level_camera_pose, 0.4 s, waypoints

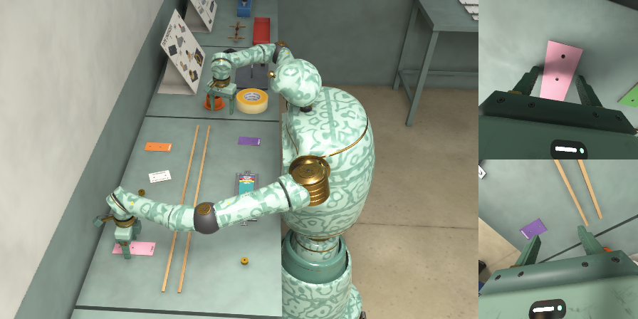R -60 1090 1650, 1 100 1, -92 0 39, 73. L -351 1239 1048, 0 100 0, 6 0 100, 73. Base. Camera 1251, 1 64 77, 100 -1 0
R485772662501600501408500539073 L412810512500600500506500600073 B500500500

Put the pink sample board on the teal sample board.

L412810512500600500506500600028
